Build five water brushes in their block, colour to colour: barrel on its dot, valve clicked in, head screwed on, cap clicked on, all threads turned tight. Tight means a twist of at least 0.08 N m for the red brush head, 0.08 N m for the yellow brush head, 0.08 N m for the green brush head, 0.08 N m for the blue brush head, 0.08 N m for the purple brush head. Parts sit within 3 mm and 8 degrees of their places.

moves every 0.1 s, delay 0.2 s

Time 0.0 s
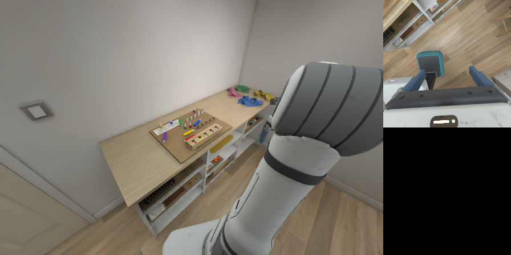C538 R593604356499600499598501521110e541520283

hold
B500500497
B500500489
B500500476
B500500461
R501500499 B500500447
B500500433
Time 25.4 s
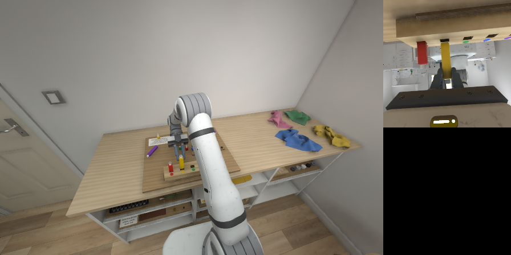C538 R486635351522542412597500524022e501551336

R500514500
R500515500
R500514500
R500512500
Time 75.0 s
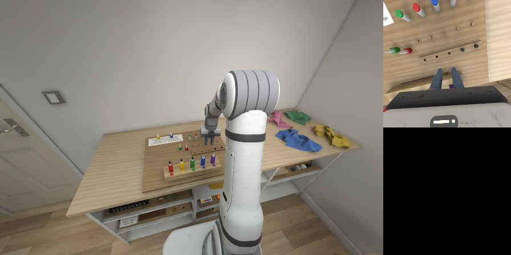C538 R528643388500600499600500504023e529529313

R513521507
R505515503
R501507501501500500500
R500502500
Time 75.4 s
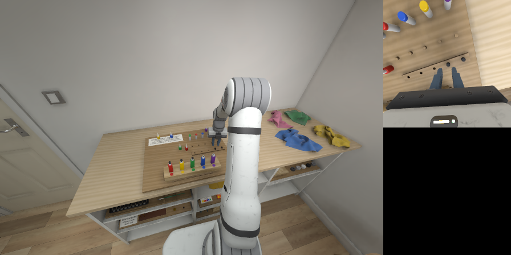C538 R539654395500600499600500498023e534535323

hold
R500500499
hold
R500500500
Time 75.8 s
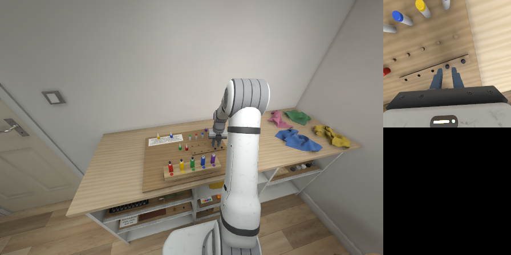C538 R539656395500600500600500498023e534536325

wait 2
R500507500
R500513500
R500516501
R501515501500500500478
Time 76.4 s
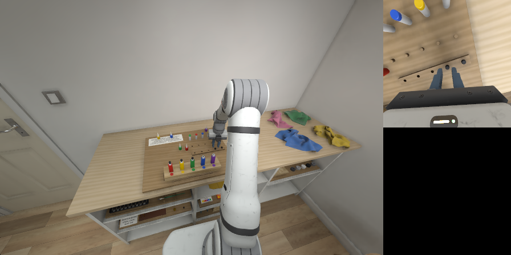C538 R539657395500600500600500498023e534536325

R501510500
R500504499
hold
hold
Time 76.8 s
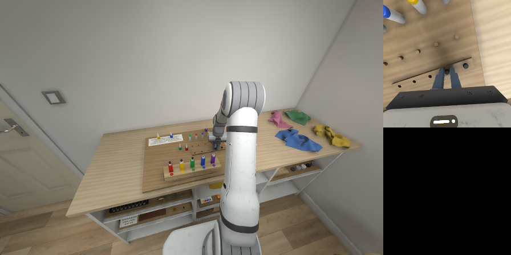C538 R539663395500600500600500498012e534539329

R500500500
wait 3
R500490500
R498479498
R491467490501498500500
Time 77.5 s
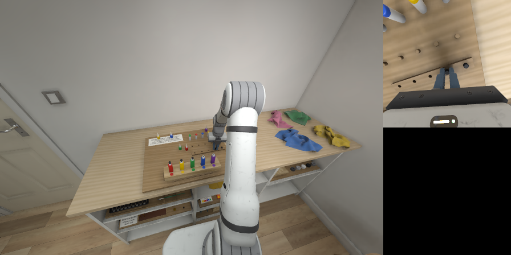C538 R539663395500600500600500498011e534539329

R483461482500495500500
R476460474500494500500
R473464467500493500500
R472468462499492500500
